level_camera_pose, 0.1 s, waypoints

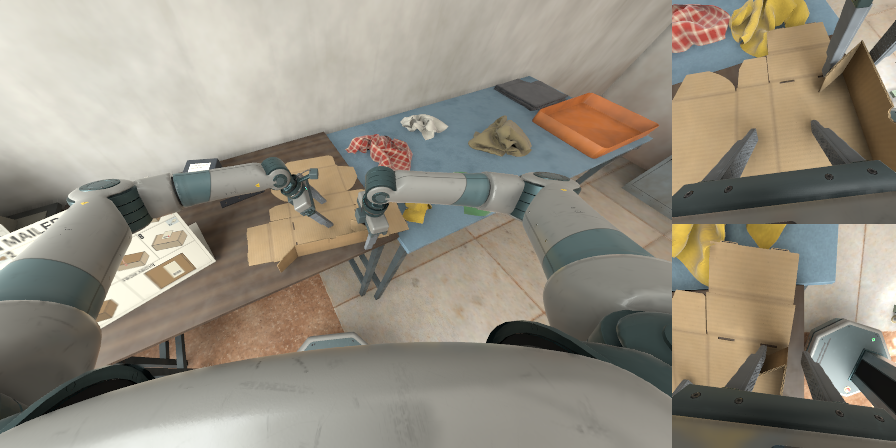R 97 650 375, -3 100 4, 25 5 -97, 64. L -38 659 480, 49 86 13, 25 0 -97, 99. Base. Head -6 57. Camera 678, 0 84 55, 100 0 0
R524663344497600504525505403064 L491665370549586513525500403099 B500500500 E500500

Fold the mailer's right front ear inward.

R516663341500600500525500403030 L490668370548587512524500403099 E496498
